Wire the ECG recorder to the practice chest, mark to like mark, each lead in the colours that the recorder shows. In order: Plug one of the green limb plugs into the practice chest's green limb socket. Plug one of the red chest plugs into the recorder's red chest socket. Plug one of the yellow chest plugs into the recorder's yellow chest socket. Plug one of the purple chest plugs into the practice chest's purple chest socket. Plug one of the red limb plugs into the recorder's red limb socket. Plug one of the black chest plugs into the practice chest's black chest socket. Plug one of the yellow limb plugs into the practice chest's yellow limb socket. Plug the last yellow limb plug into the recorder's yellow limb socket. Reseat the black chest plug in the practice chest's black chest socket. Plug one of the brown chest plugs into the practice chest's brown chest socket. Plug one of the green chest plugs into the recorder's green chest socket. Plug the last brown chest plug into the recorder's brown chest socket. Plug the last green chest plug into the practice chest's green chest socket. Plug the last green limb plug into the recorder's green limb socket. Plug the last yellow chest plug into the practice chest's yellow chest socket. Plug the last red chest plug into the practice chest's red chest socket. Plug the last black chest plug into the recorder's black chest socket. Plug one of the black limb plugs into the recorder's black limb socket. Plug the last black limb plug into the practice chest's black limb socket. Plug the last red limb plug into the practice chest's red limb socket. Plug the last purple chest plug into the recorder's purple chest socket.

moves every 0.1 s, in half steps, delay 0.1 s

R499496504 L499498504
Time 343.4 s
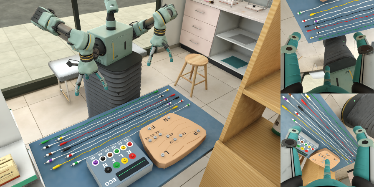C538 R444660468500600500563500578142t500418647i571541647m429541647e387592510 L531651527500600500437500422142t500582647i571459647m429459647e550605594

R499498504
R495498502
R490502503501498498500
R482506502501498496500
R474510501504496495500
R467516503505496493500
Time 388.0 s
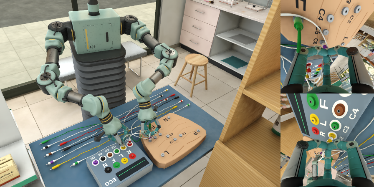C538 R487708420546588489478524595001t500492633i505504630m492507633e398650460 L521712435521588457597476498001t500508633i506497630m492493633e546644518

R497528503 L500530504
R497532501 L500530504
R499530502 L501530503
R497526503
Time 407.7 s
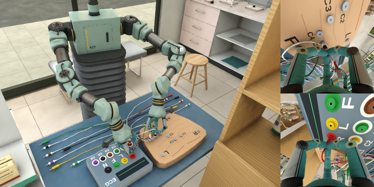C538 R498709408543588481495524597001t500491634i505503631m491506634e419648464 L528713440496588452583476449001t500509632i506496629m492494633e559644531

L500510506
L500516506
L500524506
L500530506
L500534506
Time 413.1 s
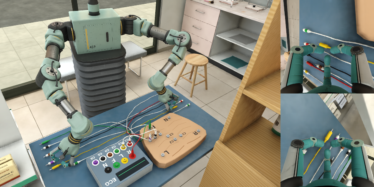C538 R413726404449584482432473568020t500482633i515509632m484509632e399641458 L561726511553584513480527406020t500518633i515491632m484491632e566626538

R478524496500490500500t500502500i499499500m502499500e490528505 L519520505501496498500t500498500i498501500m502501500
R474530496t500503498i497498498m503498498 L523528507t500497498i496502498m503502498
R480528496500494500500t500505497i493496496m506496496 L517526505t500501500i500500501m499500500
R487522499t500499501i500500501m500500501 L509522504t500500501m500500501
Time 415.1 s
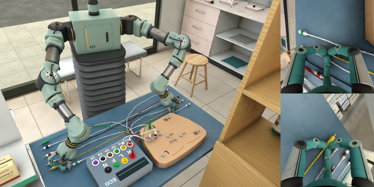C538 R409732402450584479428473564007t500489633i511506630m491506632e397647459 L564732512552584514482527406006t500510632i509495630m489493632e566631538

R497472503t500505497i497498499m506496496 L499472502t500497498m504503497
R499462504t500505497i497498498m507495495 L497464503t500496498i498501500m505503497
R500458504i497498499 L495460502t500496497
R502460505t500506497i497498499m508493494 L493462502
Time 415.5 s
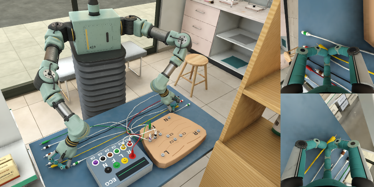C538 R409729402450584480428473564003t500491632i507504629m492506632e395644458 L564729511552584514481527406003t500510632i506496629m491494632e567629539

R502466505t500506496i496498498m509493493 L494466500t500495497i498501499m506504496
R503476503t500506497i498499499m507494494 L494476500t500494496i497502498m507505495
Rm508494494
Ri497499499
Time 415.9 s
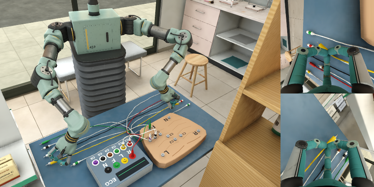C538 R410724403450584480429473564001t500491632i506504629m492506633e394639457 L564724511553584514481527406002t500510632i505497629m491494632e567625540

Ri497498499
hold
hold
hold
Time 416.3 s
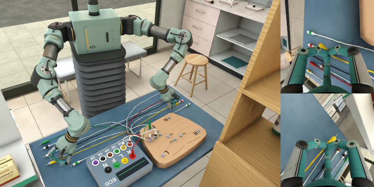C538 R410723403450584480429473564001t500491633i506504630m493507633e394639457 L563723511553584514482527406002t500510632i505497629m491494632e567624540

hold
hold
hold
hold
hold
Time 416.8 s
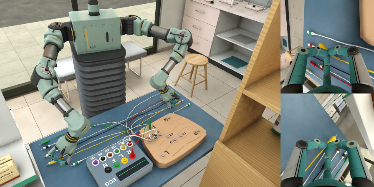C538 R410723403450584480429473564001t500491633i506504630m493507633e394639457 L563723511553584514482527406002t500510632i505497629m491494632e567624540

hold
hold
hold
hold
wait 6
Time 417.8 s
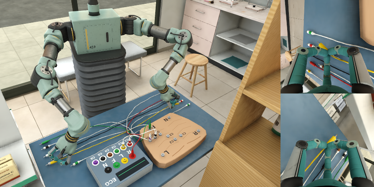C538 R410723403450584480429473564001t500491633i506504630m493507633e394639457 L563723511553584514482527406001t500510632i505497629m491494632e567624540

hold
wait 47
R506484502 L495482490498498499500
R514468501500502496500 L491466473497496503500
R530450501500506489500 L485450445489488506500
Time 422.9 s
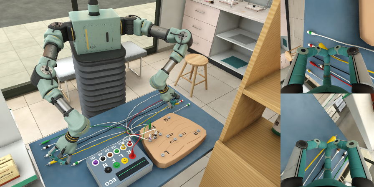C538 R411722403450584480429473564001t500491633i506504630m493507633e394639457 L563722510553584514482527405001t500509632i505497629m491494632e567624539

R540442501498510482500 L481444428482480512500
R553440502499516476500 L477446416477474515500
R562442501498518471500 L477452411474470518500
R565450500500520468500 L476462413473468519500
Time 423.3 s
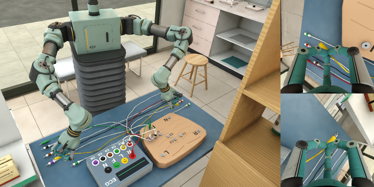C538 R418713402458589482430481569001t500491633i506503630m493507633e394633456 L560714498545589511492516402001t500509632i505497629m491494632e566620538

R565458500501520466500 L478468418471466519500
R562464501501520466500 L479474423471466519500
R562468501499520465500 L480476425471468519500
R559474502498520467500 L481480428470468521500
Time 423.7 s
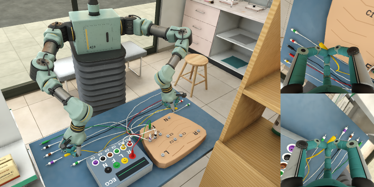C538 R431707402474596486437494577001t500491633i506503630m493507633e395630456 L556709483533594504511500401001t500509632i505497629m491494632e566620537

R556478500498520467500 L480482430470468521500
R556480500501520466500 L481484432471466519500
R556482500499520465500 L481486432471466519500
R558484501499520465500 L481486432471466519500
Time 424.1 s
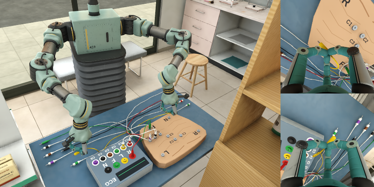C538 R441703402492599488447506584001t500491633i506503630m493507633e395630456 L553706470522597493531486406001t500509632i505497629m491494632e565624536

R556486500498518467500 L481488432471468519500
R558486501499520465500 L481488432471468519500
R558486501501520466500 L481490432471468519500
R559488502501520466500 L480490432470466521500
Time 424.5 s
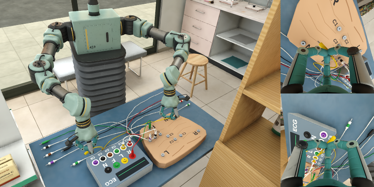C538 R452701401511599487459516590001t500491633i506503630m493507633e394633456 L550705458514597480551476418001t500509632i505497629m491494632e564628535

R559488502498520467500 L480490430470466521500
R563488503498520467500 L479490427471466519500
R566490502499520465500 L480492425471468519500
R570490502499520465500 L475492421471468519500
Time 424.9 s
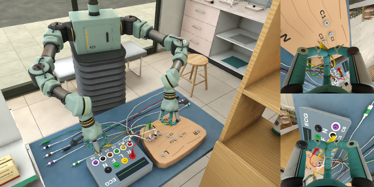C538 R464699401528595484474523594001t500491633i506503630m493507633e393636457 L546703444508594466570470435001t500509632i505497629m491494632e562633532

R575494502499520465500 L475494417471468519500
R584494501498518467500 L471494405471466519500
R588498500499518470500 L471498398471468519500
R585504501499514476500 L470502396477474515500i496502498m507505495
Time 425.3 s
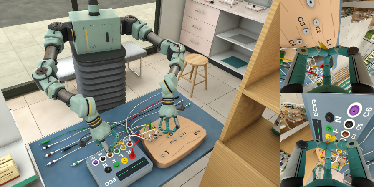C538 R478699400545587480490527596001t500491633i506503630m493507633e396642458 L542703428505587452584470455001t500509632i505497629m492494632e556639527

R577510502500508485500 L472508403483482510500t500493496i495503497m508506494
R557516503498504493500 L476514424t500492495i494504496m509507493
R538518502 L483520446i494504495m510507492
R518512503 L491516473498498499500t500493495i495503496m509506493
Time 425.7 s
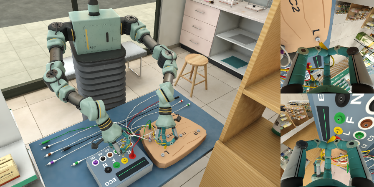C538 R491701400551583477498528596001t500491633i506503630m493507633e406646460 L538705412505583445590472467001t500509633i505497630m492494632e543644516

R507504505 Lt500494496i496503498m507506495
hold
hold
Lm508506494
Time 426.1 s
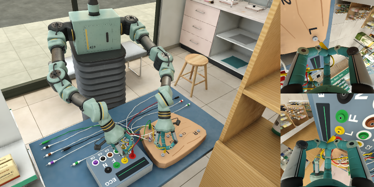C538 R493703400551583477498528596001t500491633i506503630m493507633e410646461 L537707409506583444590472467001t500509633i505497630m492494633e537646512

hold
hold
R496496505 L498496506
L497494507
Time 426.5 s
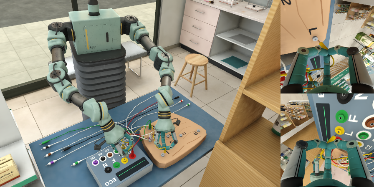C538 R493703400551583477498528596001t500491633i506503630m493507633e410647461 L537707409506583444590472467001t500509633i505497630m492494633e537646512

hold
hold
hold
hold
hold
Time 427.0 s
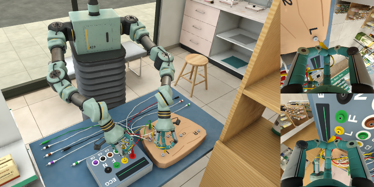C538 R492703400551583477498528596001t500491633i506503630m493507633e409647461 L537707409506583444590472467001t500509633i505497630m492494633e538646513

R498496506
hold
hold
hold
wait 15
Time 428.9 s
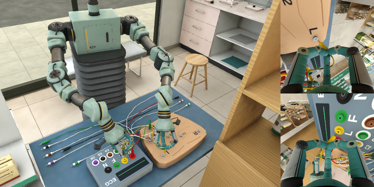C538 R492703400551583477498528596001t500491633i506503630m493507633e409647461 L537707409506583444590472467001t500509633i505497630m492494633e538646513

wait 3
R494502504 L493504506
R491508505 L491510505
R493512506 L488514502
R502512507 L490512498
R508510507 L489510496
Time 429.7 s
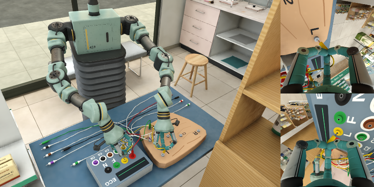C538 R492704400551583477498528596001t500491633i506503630m493507633e409647461 L536708409506583444590472467001t500509633i505497630m492494633e537647512

R508508507 L493508497
R506506507 L492506499
R502506505 L495506502
R496504505 L499508508t500493495i495503496
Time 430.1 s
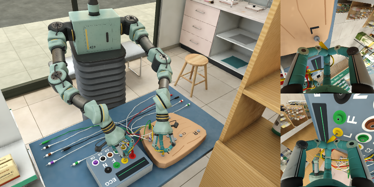C538 R493706401551583477498528596001t500491633i506503630m493507633e411649462 L535710408506583444590472467001t500509633i505497630m492494633e534648511

R488502502 L504504512t500493496i496503497
R484500502 L506502517
R485500505 L503502519t500492495i495503496m509506493
R487502506t500507496i495498497m509492493 L503502519t500491494i494504495m510507492
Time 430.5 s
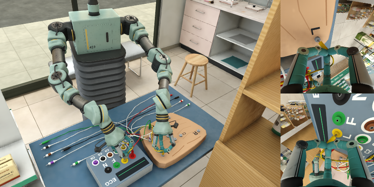C538 R492707400551583477498528596001t500491632i506503630m493507633e410649462 L535711409506583444590472467001t500509633i505497630m492494633e535648512

R486502507t500508495i494497496m510491492 L502504518i493504494m511507491
R484502507t500509494i493496495m511491490 L503502519
R484500507 L501502520
R487500506 L500502517
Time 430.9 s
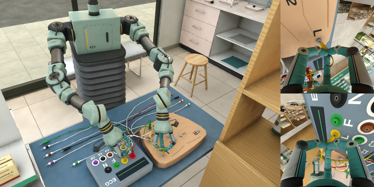C538 R491707401551583477498528596001t500492633i506503630m493507633e407650461 L536711411506583444590472467001t500509633i505497630m492494633e538648513

Rt500508495i495497496m510492492 L501500513
R494498504t500505497i498499499m507493495
R496498505i499499499m506494495 Li494504495m510507492
Ri498499498m507493494 Lt500491494i493505494m511508491
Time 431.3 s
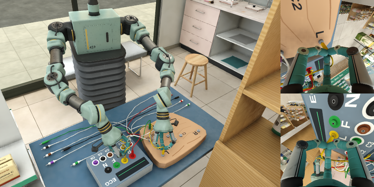C538 R489707401551583477498528596001t500492633i506503630m493507634e406650461 L536711412506583444590472467001t500509633i505497630m492494633e540649515

Rt500506496i497498497m509493493 Lt500493496i496503497m508506494
Rt500507495i495497496m510492492
Rt500508495m511491491
Rt500509494i494496495m512491490 Li495503496
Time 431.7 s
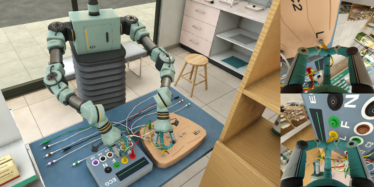C538 R489707401551583477498528596001t500492633i506503630m493507634e405650461 L536711413506583444590472467001t500509633i505497631m492494633e540649515

Ri493496495
hold
L498498506
R499504504 L496504505
R499510504 L499510504
R499516504 L499516504t500493495i495504496m509506493
R497522503 L499522504t500492494i494504495m510507492
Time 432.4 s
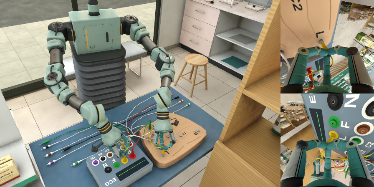C538 R489708401551583477498528596001t500492633i506503630m493507634e406650461 L536711413506583444590472467001t500509633i505496631m492494633e540649515

R497526503 L499528504t500491494i493505494m511508491
R497528503 L499530504i492505494m512508491
R497528503 L500532504
R497528503 L499528504
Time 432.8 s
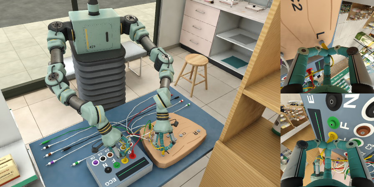C538 R489709401552582476498529596001t500491633i506503630m492506634e407651462 L536713413506582444590471467001t500509633i505497630m491494633e539650515

hold
R497526503 L499524504
R495514502 L499514504
R495504502 L499502504
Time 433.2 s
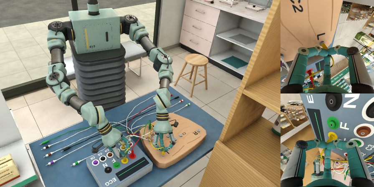C538 R489710401552582476498529596001t500491633i505503630m492506633e408652462 L536713413506582443590471468001t500509633i505497630m491495633e538651514

R495502502 L499500504
R497502503
R497502503
hold
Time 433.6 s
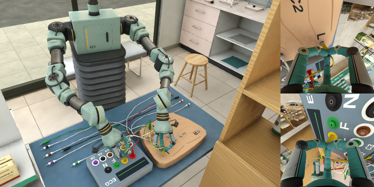C538 R489709401551583477498528596001t500491633i506503630m492506633e407651462 L536713413506583444590472467001t500509633i505497630m491494633e539650515

hold
L499498504t500492494i494504495m510507491
L497496503t500499496i501500498m504503495
L497494503t500506499i508496501m496498498
L499490504t500509500i511494502m493497499
L497484507t500509501i509495503m492496501
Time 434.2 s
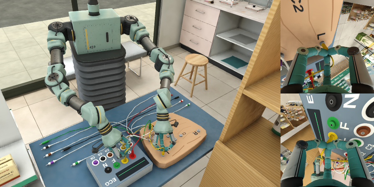C538 R489709401551583477498528596001t500491633i506503630m492506633e406651462 L536713413506583444590472467003t500511632i506496630m491494632e539650515

L497480512t500505501m493497502
L495472519t500501500m495498501
L494462526500502500500m497498501
L493450538507508498500
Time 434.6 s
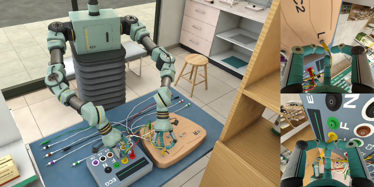C538 R489709401551583477498528596001t500491633i506503630m492506633e406651462 L536711414506583444590472467021t500519633i515491632m484491632e542648516

L491444546513516499500
L489446549520524497500m501501500
L487456549527530496500t500501500i502499500m501500500
L484466547530534495500
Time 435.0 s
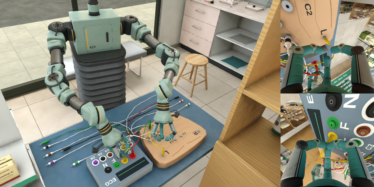C538 R489709401551583477498528596001t500491633i506503630m492506634e406651462 L535702421503586449587473459022t500518633i515491632m482490633e548642520

L482474547532536495500
L482484547532538495500
L481492548532538495500m500501500
L479504552530536495500
